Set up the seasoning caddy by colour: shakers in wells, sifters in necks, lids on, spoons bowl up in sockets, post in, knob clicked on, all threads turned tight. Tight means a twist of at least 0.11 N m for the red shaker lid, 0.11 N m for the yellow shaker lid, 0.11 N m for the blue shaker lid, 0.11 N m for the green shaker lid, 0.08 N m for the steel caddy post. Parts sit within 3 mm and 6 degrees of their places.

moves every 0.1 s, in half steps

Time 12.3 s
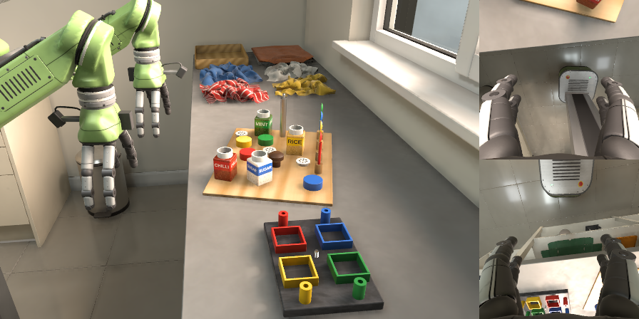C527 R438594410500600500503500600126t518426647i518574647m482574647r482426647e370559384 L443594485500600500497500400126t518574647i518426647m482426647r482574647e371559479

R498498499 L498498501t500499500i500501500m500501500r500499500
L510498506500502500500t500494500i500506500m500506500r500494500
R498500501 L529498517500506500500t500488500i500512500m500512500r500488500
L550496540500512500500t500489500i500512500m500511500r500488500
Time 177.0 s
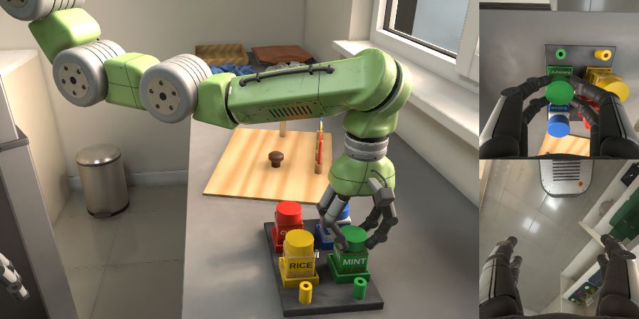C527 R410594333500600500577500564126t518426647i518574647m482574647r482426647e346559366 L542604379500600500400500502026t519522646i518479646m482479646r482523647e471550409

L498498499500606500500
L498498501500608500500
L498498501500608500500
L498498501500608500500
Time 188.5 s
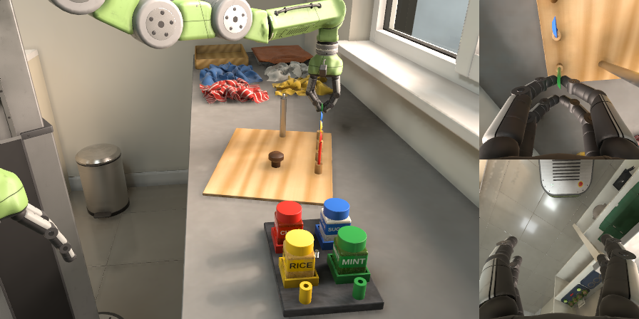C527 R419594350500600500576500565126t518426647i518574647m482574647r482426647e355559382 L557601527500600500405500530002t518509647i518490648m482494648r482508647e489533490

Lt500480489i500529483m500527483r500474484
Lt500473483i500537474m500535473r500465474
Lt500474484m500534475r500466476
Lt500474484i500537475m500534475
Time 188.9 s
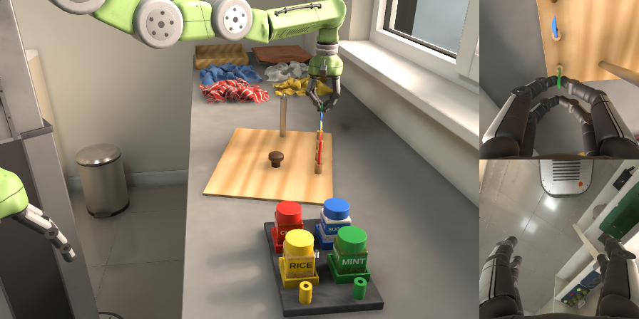C527 R419594350500600500576500565126t518426647i518574647m482574647r482426647e355559382 L557602527500600500405500530000t518507646i518492647m482496646r482505646e489534490

L496494499
L496476499
L496454499
L497440497
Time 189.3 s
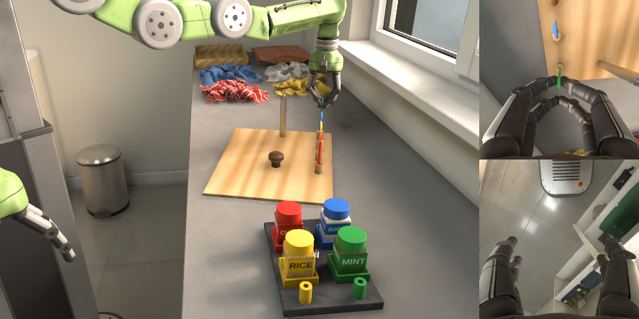C527 R419594350500600500576500565126t518426647i518574647m482574647r482426647e355559382 L557597527500600500405500530000t518507646i518492647m482496646r482505646e489532489

L498436492
L504446468501506502500e506482484
L512458439501516502500
L521468409500532500500
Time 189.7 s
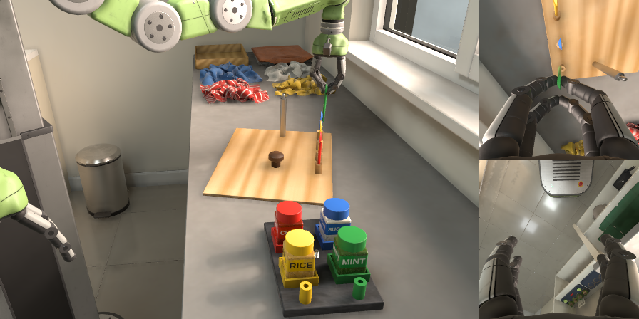C527 R419594350500600500576500565126t518426647i518574647m482574647r482426647e355560382 L558586520500600500406500535000t518507646i518492647m482496646r482505646e489528485

L526470389498548501500
L529480378498560501500
L529492376500566500500
L527506377500570500500
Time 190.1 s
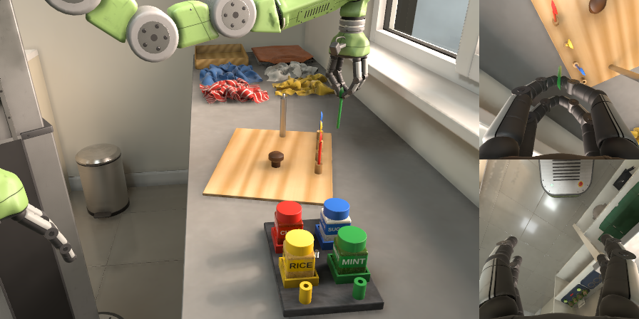C527 R419594350500600500576500565126t518426647i518574647m482574647r482426647e355559382 L565582495500600500429500570000t518507646i518492647m482496646r482505646e492530473

L527512377498576501500
L525520379498578501500
L525522379500580500500e522520442
L525524379500584500500e521518440
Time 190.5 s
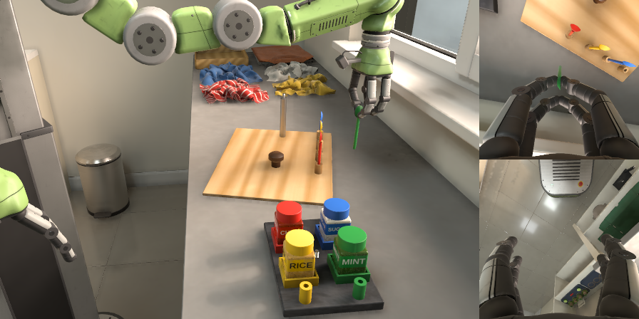C527 R419594350500600500576500565126t518426647i518574647m482574647r482426647e355560382 L572586469500600500479500598000t518507646i518492647m482496646r482505646e496533459

L521522378498586499500
L510516375498586499500
L497512374499584498500
L486506373499582498500
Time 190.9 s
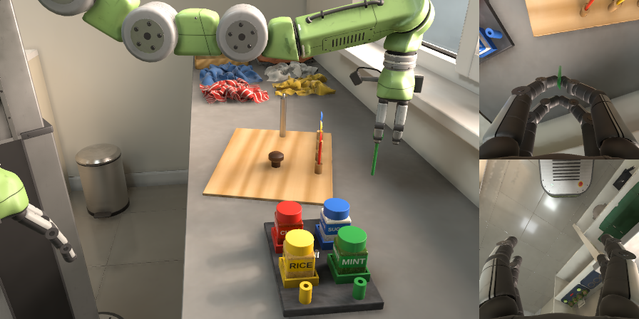C527 R419594350500600500576500565126t518426647i518574647m482574647r482426647e354560382 L575591441500600500543500591000t518507646i518492647m482496646r482505646e498535446

L477502376500580500500
L473498377500578500500
L468498376498574501500
L467496378498568501500
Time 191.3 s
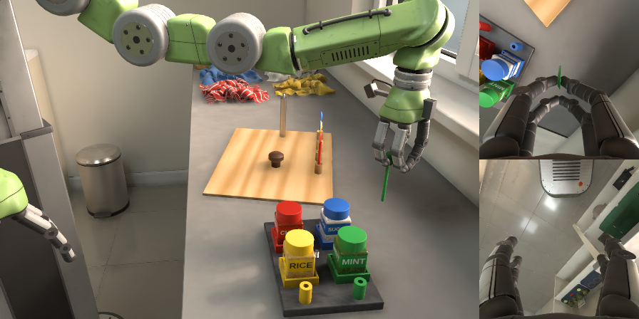C527 R419594350500600500576500565126t518426647i518574647m482574647r482426647e354559382 L570591414500600500586500552000t518507646i518492647m482496646r482505646e495537432

L465496379500564500500
L463494378500556500500
L461492378498544501500
L453486382498526501500
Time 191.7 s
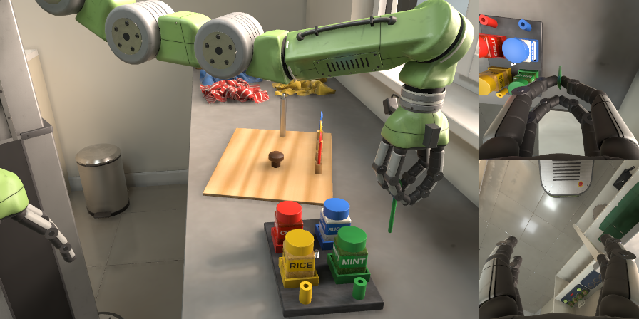C527 R419594350500600500576500565126t518426647i518574647m482574647r482426647e354559382 L563591387500600500599500512000t518507646i518492647m482496646r482505646e493535418

L443482389
L433476400e467502449
L429474416
L437482434
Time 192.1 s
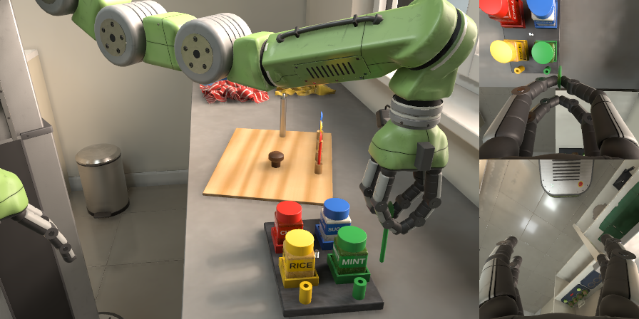C527 R419594350500600500576500565126t518426647i518574647m482574647r482426647e354559382 L550586365500600500600500508000t518507646i518492647m482496646r482505646e486534407

L450496452
L469510471500500500500
L485518490
L494514500t500475485i500537474
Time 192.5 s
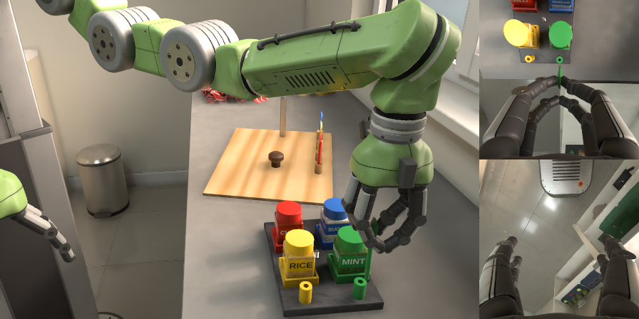C527 R419594350500600500576500565126t518426647i518574647m482574647r482426647e354559382 L543588357500600501600500508000t518507646i518492647m482496646r482505646e482536403

hold
hold
hold
hold
hold
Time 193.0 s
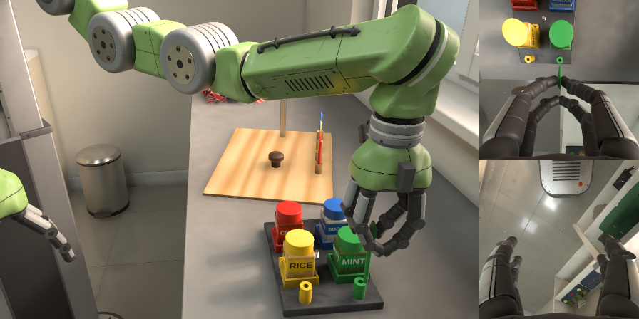C527 R419594350500600500576500565126t518426647i518574647m482574647r482426647e354559382 L543589357500600500600500508000t518507646i518492647m482496646r482505646e482537404

L499498502
hold
hold
hold
L497498505
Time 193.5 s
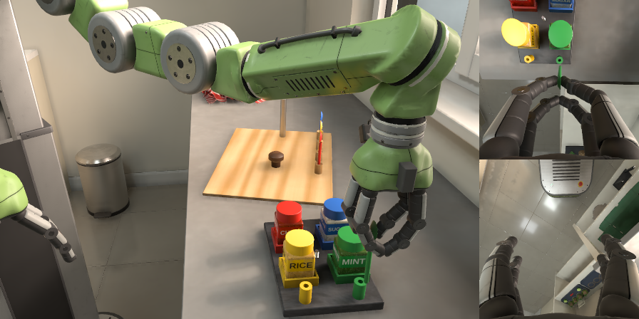C527 R419594350500600500576500565126t518426647i518574647m482574647r482426647e354559382 L544589357500600500600500508000t518507646i518492647m482496646r482505646e482536404

L496498507
L494500510
L494500510
L494500510
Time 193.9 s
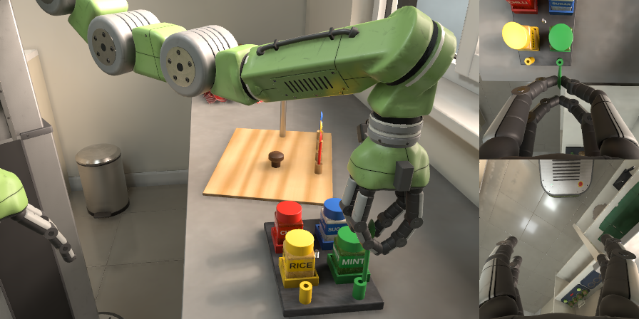C527 R419594350500600500576500565126t518426647i518574647m482574647r482426647e354559382 L543589359500600500600500508000t518507646i518492647m482496646r482505646e482538405

L494500510
L494502510
L494500508
L494502508
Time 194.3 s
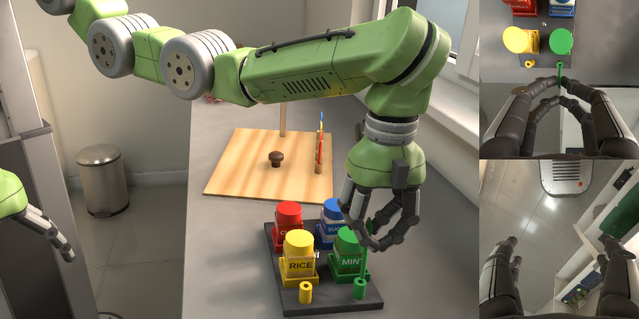C527 R419594350500600500576500565126t518426647i518574647m482574647r482426647e354559382 L543590361500600500600500508000t518507646i518492647m482496646r482505646e481540406

hold
L498502501
L498506501
L496508501
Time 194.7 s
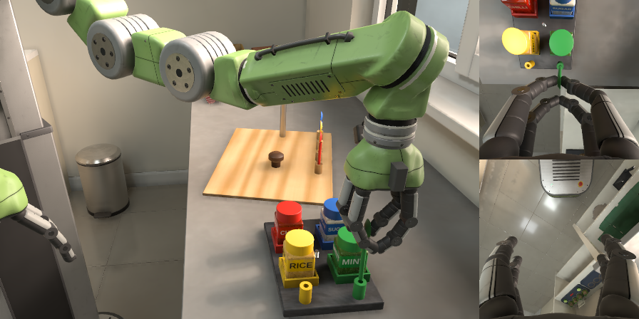C527 R419594350500600500576500565126t518426647i518574647m482574647r482426647e354559382 L543591361500600500600500508000t518507646i518492647m482496646r482505646e481541406

L496508501
L496508501
L496508501
L496510501
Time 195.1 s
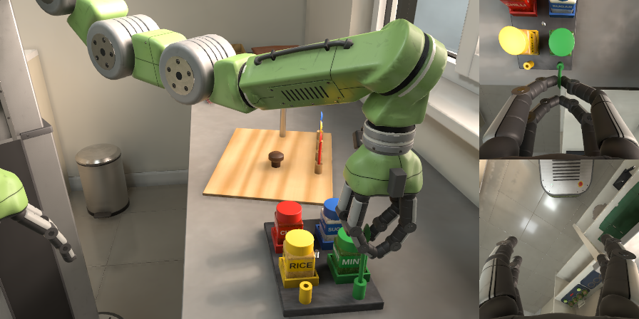C527 R419594350500600500576500565126t518426647i518574647m482574647r482426647e354559382 L543593361500600500600500508000t518507646i518492647m482496646r482505646e481542406

L499510502
L499508502
L499506502
L497508503
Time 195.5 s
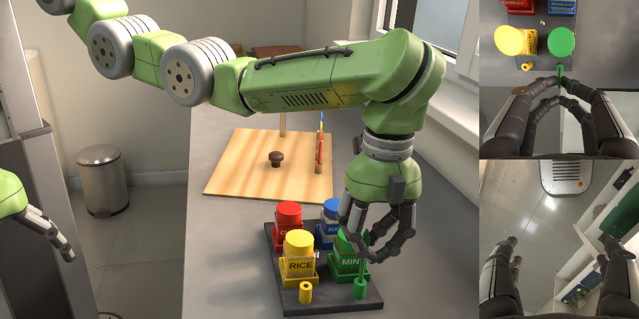C527 R419594350500600500576500565126t518426647i518574647m482574647r482426647e354559382 L543595361500600500600500508000t518507646i518492647m482496646r482505646e481543406

L499508502
L499508502
L499508502
L499508502
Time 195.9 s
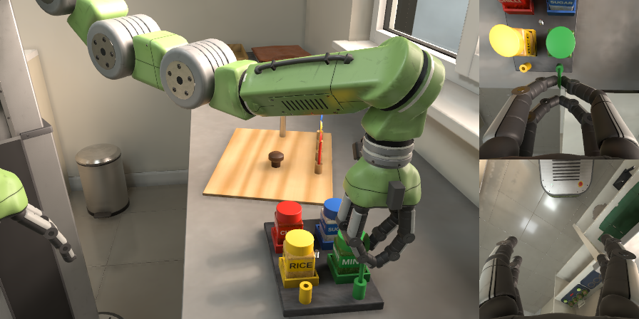C527 R419594350500600500576500565126t518426647i518574647m482574647r482426647e354559382 L543598362500600500600500508000t518507646i518492647m482496646r482505646e481544407

L496508501
L496506501
hold
hold
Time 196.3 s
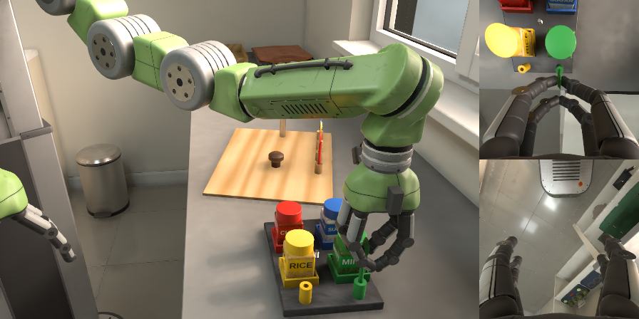C527 R419594350500600500576500565126t518426647i518574647m482574647r482426647e354559382 L543599362500600500600500508000t518507646i518492647m482496646r482505646e481544407

Lt500481490i500530482m500527483r500473484
Lt500493497i500511495m500510495r500490495
L498498501t500501500i500499500m500499500r500501500
L498496501t500501500i500499500m500499500r500501500
L496490501t500502500i500499500m500499500r500501500
L496480501t500502499i500499499m500499499r500501499
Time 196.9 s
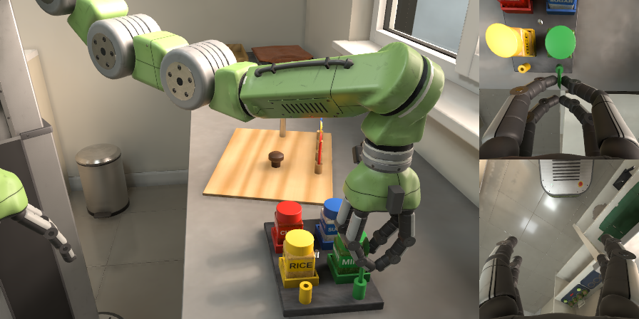C527 R419594350500600500576500565126t518426647i518574647m482574647r482426647e354559382 L543599362500600500600500508004t518509647i518489647m482493647r482508646e481544407

L496468501t500505499i500495499m500494499r500505499
L497460505t500508500i500493500m500491500r500508500
L498462523t500506501i500494500m500491501r500508501
L500472546i500497500
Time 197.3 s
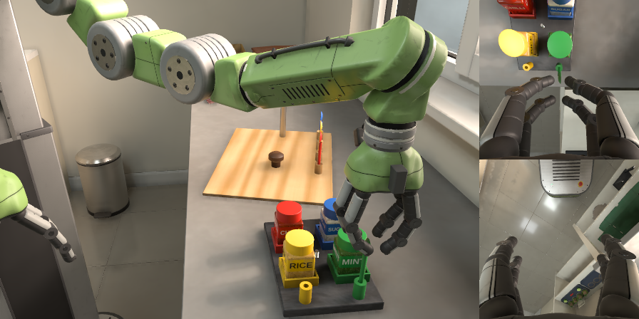C527 R419594350500600500576500565126t518426647i518574647m482574647r482426647e354559382 L543591363500600500600500508017t518517646i518484647m482486646r482514646e481542407

L503480578
L505482602500496500500
L508484620500476500500
L507486625501452502500
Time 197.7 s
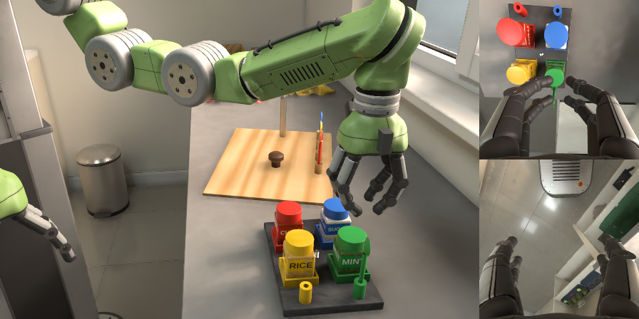C527 R419594350500600500576500565126t518426647i518574647m482574647r482426647e354559382 L545588383501600500599499515018t518517647i518483646m482483647r482516646e479547419

L507486626501432502500
L507488625501420502500
L505490619501416502500
L506492612502416501500
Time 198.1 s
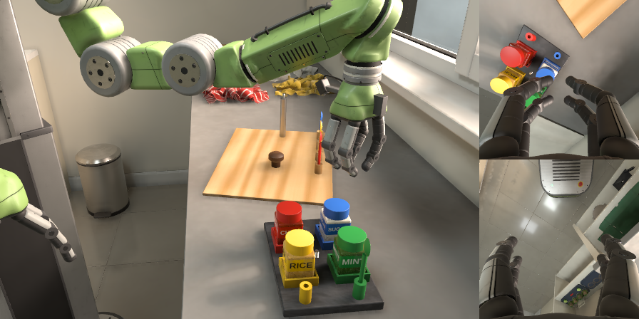C527 R419594350500600500576500565126t518426647i518574647m482574647r482426647e355559382 L547585410500600499576501566018t518517647i518483646m482483647r482516646e476546433

L507492608502414501500
L506494604502414499500
L503496603502414499500
L504496600500416500500
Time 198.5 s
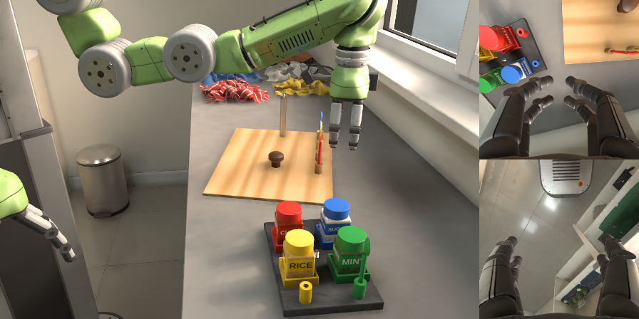C527 R419594350500600500576500565126t518426647i518574647m482574647r482426647e355559382 L548585433500600500521500598018t518517647i518483646m482483647r482516646e474543443

L505496602500416500500
L505496602502416499500
L506498604502414499500
L505498609500414500500
